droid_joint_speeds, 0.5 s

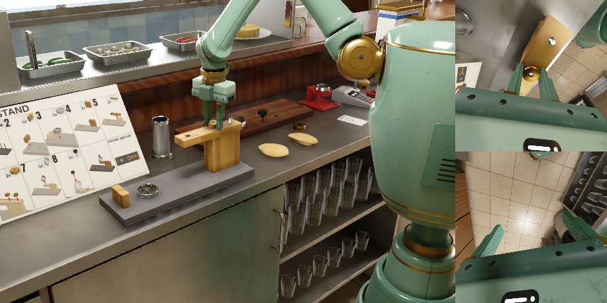R joints 4 137 5 126 154 -78 63, 335 -340 1183, 0 0 -100, 22 98 0, 110. L joints 165 34 83 116 28 45 -163, 20 608 1072, 0 1 -100, -38 -92 -1, 29. Torso joints 380. Base. Camera -1147 356 1557, 89 16 -43, 18 -98 1

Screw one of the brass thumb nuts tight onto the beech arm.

[0.00, 0.00, 0.00, 0.00, 0.00, 0.00, 0.00, 0.00, 0.00, 0.00, -0.01, 0.00, 0.01, 0.01, 0.02, 0.55, 0.000, 0.000, 0.000, 0.000]
